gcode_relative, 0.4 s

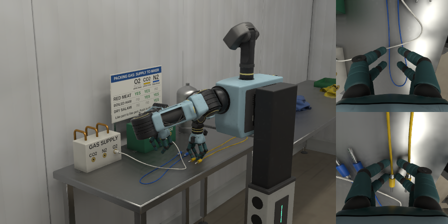R 399 -62 14, 1 0 -100, -99 -17 -1, 12, tips 19 -11 131, 19 17 130, -19 14 131, -19 -14 131. L 410 182 122, 22 -23 -95, -96 -21 -17, 22, tips 18 19 131, 19 -19 131, -19 -20 131, -19 20 131. Base. Camera -1052 1505 829, 71 -66 -26, -68 -73 -1

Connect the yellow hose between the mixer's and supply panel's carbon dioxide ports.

T1 G91 G1 X0.0 Y0.0 Z0.0 A0.0 B0.0 C0.0 S0.0
T1 M100 (thumb) 0.0 15.8 -9.3
T1 M100 (index) 0.0 -28.2 -13.3
T1 M100 (middle) 0.0 -25.9 -14.2
T1 M100 (ring) 0.0 26.4 -14.2
T2 G91 G1 X0.0 Y0.0 Z0.0 A0.0 B0.0 C0.0 S22.1
